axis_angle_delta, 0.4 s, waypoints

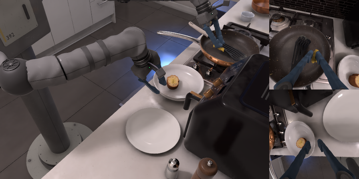R 685 84 989, 30 30 -91, -26 -89 -38, 27. L 839 424 1023, 62 -14 -78, -22 -98 0, 10. Camera 875 -500 1598, -31 62 -72, 89 45 0

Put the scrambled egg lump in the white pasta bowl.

right position: 0.0 0.0 0.0
left position: -1.5 -4.7 2.1; rotation: 0.15 0.96 0.25 4.6; gripper: 1.0
